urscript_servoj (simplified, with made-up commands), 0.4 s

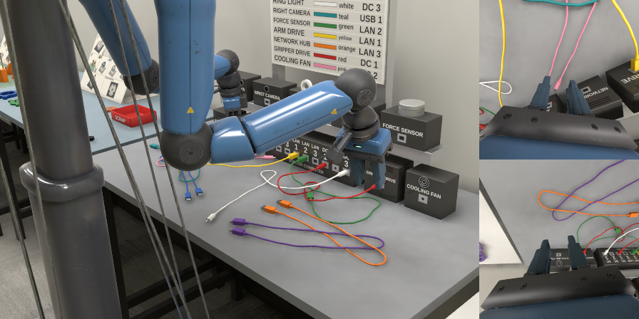R joints 28 -13 121 13 -93 -39, 393 -327 176, 34 7 -94, -22 97 -1, 34. L joints 10 16 75 0 -85 -48, 552 304 91, 11 2 -99, 61 79 9, 34. Torso joints 837. Base. Camera -463 -964 654, 58 72 -38, 76 -64 -5
right: servoj([0.4952, -0.2218, 2.1201, 0.2275, -1.6227, -0.6780])
right: rq_move(163)
left: servoj([0.1828, 0.2790, 1.3165, -0.0036, -1.4778, -0.8405])
left: rq_move(164)
set_torso([0.837])
set_base([0.000, 0.000, 0.0000])

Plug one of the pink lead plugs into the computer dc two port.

right: servoj([0.4961, -0.2218, 2.1199, 0.2276, -1.6230, -0.6788])
left: servoj([0.2475, 0.3842, 1.1197, 0.0018, -1.5011, -1.1087])
set_base([0.000, 0.000, 0.0001])
